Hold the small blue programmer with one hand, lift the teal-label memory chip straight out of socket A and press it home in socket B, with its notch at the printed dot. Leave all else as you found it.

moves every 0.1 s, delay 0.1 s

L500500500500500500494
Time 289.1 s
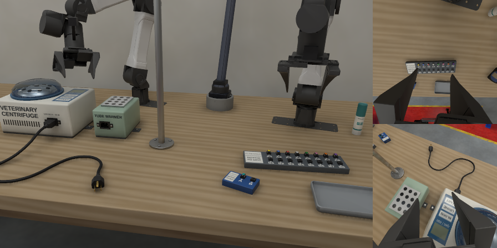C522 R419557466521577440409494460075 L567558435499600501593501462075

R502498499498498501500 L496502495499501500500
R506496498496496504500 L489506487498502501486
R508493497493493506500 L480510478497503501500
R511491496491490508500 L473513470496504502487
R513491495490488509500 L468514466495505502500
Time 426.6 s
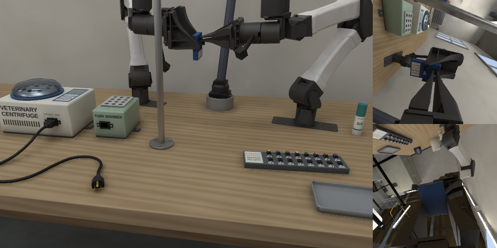C522 R505536473594506467534478592044 L505529472408507539489401492007

R516503508500493500500 L497500532501516502500
R518503509500492500500 L497498536501518502500
R519504509500491500500 L497498540500520503500
R521505510 L496498543500522503500
R522503511500490500500 L496498547501523503500
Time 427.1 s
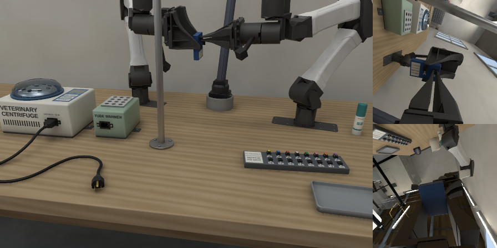C522 R506536473595506468532478592044 L505530472408506539489401490007

R524505511 L496498549501525502500
R523502511 L496497549500525503500
hold
R522500509497490499500
hold
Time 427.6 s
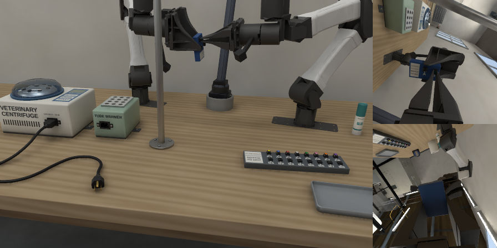C522 R506537475595507470531475592044 L505531474409507541488401489007

hold
R522499508
hold
hold
hold
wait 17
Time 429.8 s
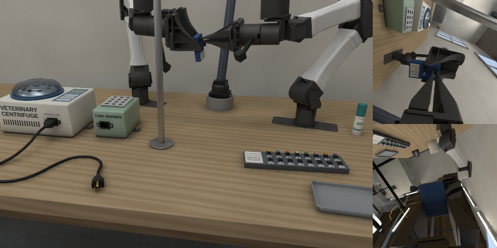C522 R506538475595507470531475592044 L505531474409507541488401489007

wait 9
L496497545499523502500
L495499545499523500500
L495501545499522499500
L494501544499522498500
R521496506495492499500 L494501543
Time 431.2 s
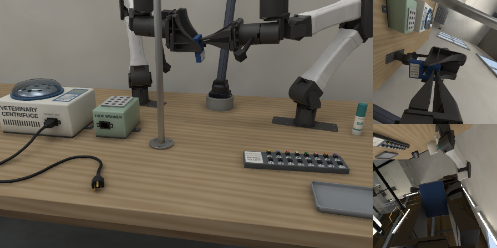C522 R506538475595508471530474592044 L505532474409510540485402490007

hold
hold
L494498542
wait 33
L494497542500522503500
hold
hold
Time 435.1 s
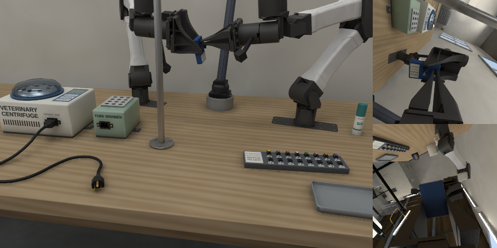C522 R507539476596509472530473591044 L505533475409513541482402490007

hold
hold
hold
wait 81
L494498541500522501500
L493501541500522499500
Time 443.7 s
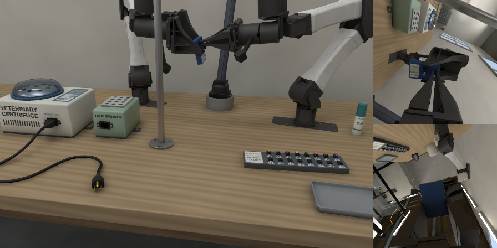C522 R507539476596509472529472591044 L505533475410513541481402489007

L493503541500521497500
L493503540500521498500
L492501540500521500500
L492500539
hold
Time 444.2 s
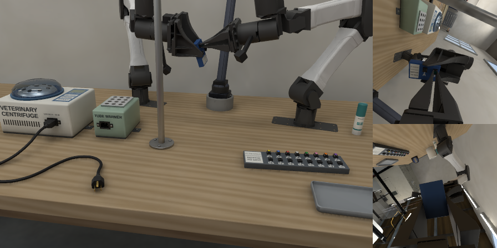C522 R507541476596510473529470591044 L505535475411520541474404490007

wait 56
L492497538500521504500
hold
hold
hold
hold
hold
hold
hold
hold
hold
hold
hold
hold
hold
hold
hold
hold
hold
hold
hold
hold
hold
hold
hold
hold
hold
hold
hold
hold
hold
hold
hold
hold
hold
hold
hold
hold
hold
hold
hold
hold
hold
hold
hold
hold
hold
hold
hold
hold
hold
hold
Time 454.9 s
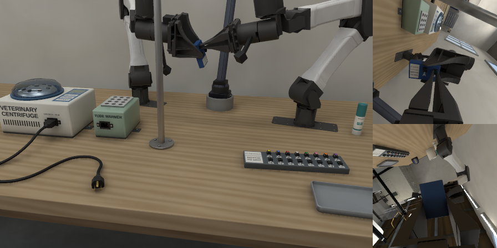C522 R507541477596511474528469591044 L505536475411521541472405489007

hold
hold
hold
hold
hold
hold
hold
hold
hold
hold
hold
hold
hold
hold
hold
hold
hold
hold
hold
hold
hold
hold
hold
hold
hold
hold
hold
hold
hold
hold
hold
hold
hold
hold
hold
hold
L492495538
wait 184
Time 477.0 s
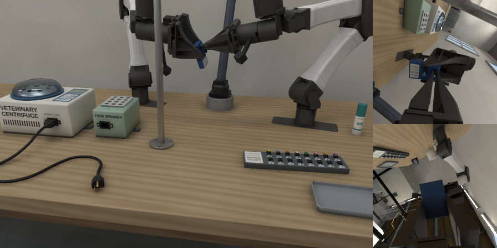C522 R507542477596511474528469591044 L505536476412522541471405489007

hold
hold
hold
hold
hold
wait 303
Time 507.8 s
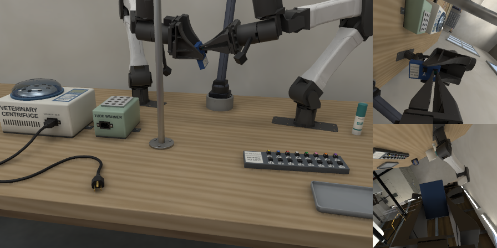C522 R508542477596512474528468591044 L505537476412523542470405489007

hold
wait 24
R515481497489496497500 L492491532499518506500
R513484498490496497500 L493491528499516505500
R512486498492497497500 L494492525499514504500
R510488498493497498500 L495492521499512504500
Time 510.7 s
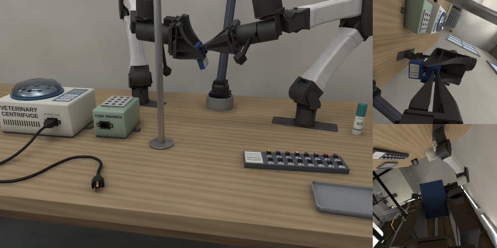C522 R508543477596512475528468591044 L505537476412523542470405489007

R508490499494498498500 L495492518499510503500
R506493499496498498500 L496493515499508502500
R505495500497499499500 L497493511498506502500
R503497500498499499500 L497495508498504501500
R502499501500500499500 L497496504498502500500
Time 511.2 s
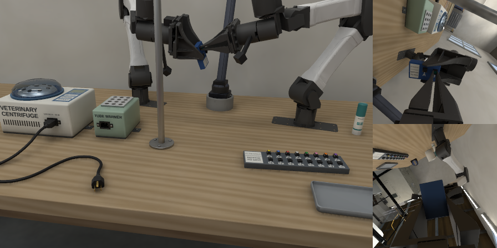C522 R508543478596512475528468591044 L506536476412524542469406489007

R500502501501500500500 L498497501498500499500
R499504501503501500500 L499497497498498499500
R497506502504501501500 L499497494498497499500
L500497494498497499500
R498506503
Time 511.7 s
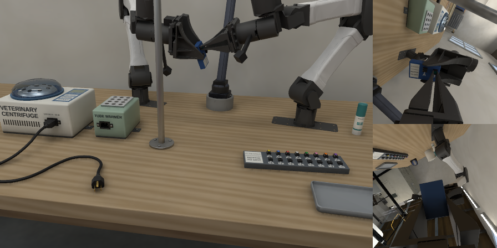C522 R507543477596512475528468590044 L506536475412526540467406489007

R498506502504501500500
hold
hold
hold
R498507503505501501500 L500495493
R497508504506501501500 L500493492497496501500
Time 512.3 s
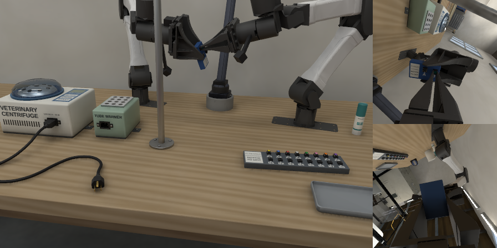C522 R507543477596512475528468590044 L506536475413527540466407489007

R496510504507501501500 L501492491497495502500
R496511505508501501500 L501491489497494502500
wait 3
R498505503504501501500 L501495495498497501500
R499501501501500500531 L501499499499499500500
R500500501 L501500500500500500500
R499500501501500500500
R499500500
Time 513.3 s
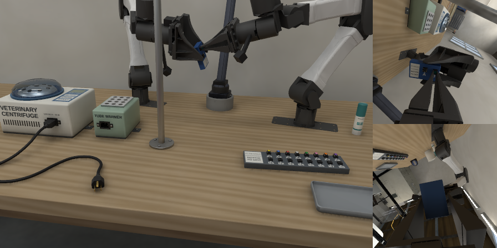C522 R507543477596512475528468590057 L506536476413527541466407489007

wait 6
R498500501
R493498502500500500500
R486495503
R477493505499500500500
R471492505499501500500
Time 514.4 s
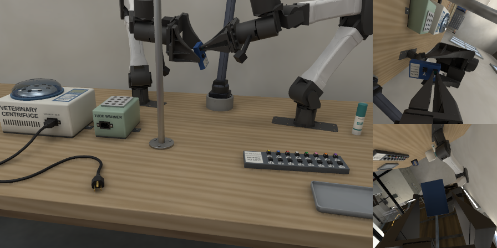C522 R505543478596513475528467590075 L506536475413527541466407489007

R466491500498505500500
R463492494498508499500 L500501498500499500500
R463494488499512499500 L500506493502496497500
R463495484500514499500 L500513486504492495500
R468495484499513500500 L501518481506489493500
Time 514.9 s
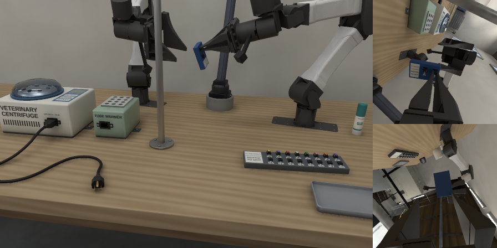C522 R489542476592513464538467586075 L506537475412528540465407488007

R474495486498511500500 L502519477508486492500
R485496492499506500500 L502515475509485492500
R493497496 L503512474509484492500
L503512474509484492500
L503510474509484493500
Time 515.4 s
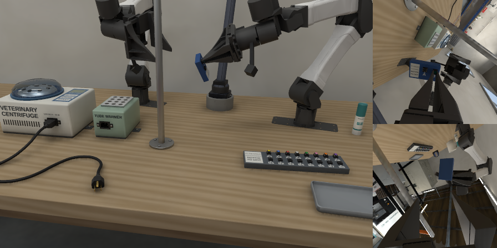C522 R478542471586513450551468579075 L507545465410536524458415468007

L503508473509483494500
L504506474509483495500
L504506474510484495500
L505507475510484494500
L505507475510483494500
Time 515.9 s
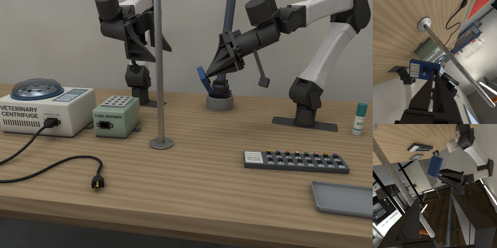C522 R478542471586513450551467579075 L509552453411545507459428444007

L505506476509483494500
L505505475509483494500
L505505475510484494500
L505505476510483495500
L505505476510483495500
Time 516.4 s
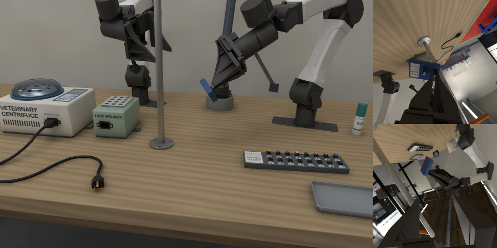C522 R478542471586513450551467579075 L512557443417556492469444423007

L505504477510483495500
L506504476510483495500
L506504476509483494500
L506504476509483494500
L505504477510483495500
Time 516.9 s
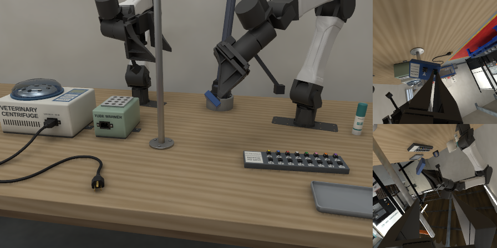C522 R478542471586513450551467579075 L515561432427566481487460409007

L505504477510483495500
L505504477510483494500
L505504477509483494500
L506505477509483495500
L506506477510483495500
